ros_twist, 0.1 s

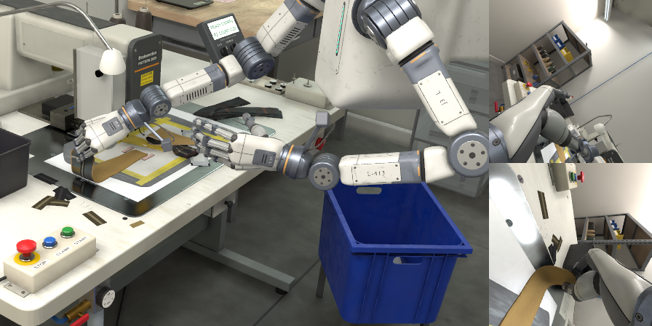R 602 -199 60, 57 -40 -72, 64 76 9, 0, tips 15 36 124, 17 49 125, 6 44 66, -10 41 59, -21 41 54. L 329 95 281, 42 -90 13, -90 -43 -4, 96, tips 15 12 123, 21 -106 124, 4 -106 125, -13 -107 122, -28 -104 102. Camera 584 1324 813, -22 -87 -44, -98 20 9

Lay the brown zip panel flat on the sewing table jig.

right_twist: {linear: {x: 0.052, y: 0.057, z: -0.092}, angular: {x: -0.20, y: 0.17, z: 0.08}}
right_gripper: {position: 0.000}
right_thumb: {thumb_x: 0.000, thumb_y: 0.000, thumb_z: 0.000}
right_index: {index_x: 0.000, index_y: 0.000, index_z: 0.000}
right_middle: {middle_x: 0.000, middle_y: 0.000, middle_z: 0.000}
right_ring: {ring_x: 0.000, ring_y: 0.000, ring_z: 0.000}
right_little: {little_x: 0.000, little_y: 0.000, little_z: 0.000}
left_twist: {linear: {x: 0.000, y: -0.001, z: 0.000}, angular: {x: 0.00, y: 0.00, z: 0.00}}
left_gripper: {position: 0.096}
left_thumb: {thumb_x: 0.000, thumb_y: 0.000, thumb_z: 0.000}
left_index: {index_x: 0.000, index_y: 0.000, index_z: 0.000}
left_middle: {middle_x: 0.000, middle_y: 0.000, middle_z: 0.000}
left_ring: {ring_x: 0.000, ring_y: 0.000, ring_z: 0.000}
left_little: {little_x: 0.000, little_y: 0.000, little_z: 0.000}
